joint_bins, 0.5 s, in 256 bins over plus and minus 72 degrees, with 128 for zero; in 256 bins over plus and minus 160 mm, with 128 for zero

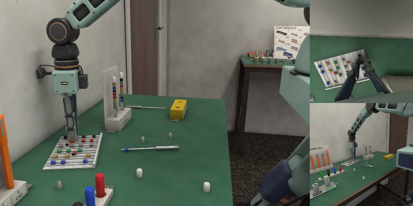R joints 1 64 4 63 -5 53 -12, 670 16 27, 0 0 -100, 27 -96 0, 14. Torso joints 345. Base. Camera 298 717 340, 18 -94 -29, -98 -18 0

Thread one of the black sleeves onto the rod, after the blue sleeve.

128 129 128 127 128 128 128 0 128 128 128 128
